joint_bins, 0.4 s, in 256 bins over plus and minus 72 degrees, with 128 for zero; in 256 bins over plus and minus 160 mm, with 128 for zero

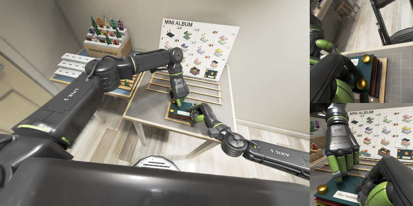R joints 28 70 -78 136 -39 -43 138, 378 -135 63, 38 65 -66, 91 -17 37, 0, tips 21 44 80, 17 50 125, 6 44 74, -10 40 66, -22 39 60. L joints 80 -1 -92 54 119 -90 -102, 432 -67 55, 0 0 -100, 91 41 0, 15, tips 18 -26 107, 17 -70 107, 6 -43 71, -10 -40 62, -21 -40 56. Torso joints 391. Base. Head 5 57. Camera 91 4 547, 55 5 -83, 9 -100 0

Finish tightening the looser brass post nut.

128 128 128 128 128 128 128 0 128 128 128 128 128 128 128 128 128 128 128 128 128 128 128 129 153 125 168 121 176 194 48 128 128 128 128 127 128 128 128 129 128 128 129 128 128 129 128 128 128 128 128 128
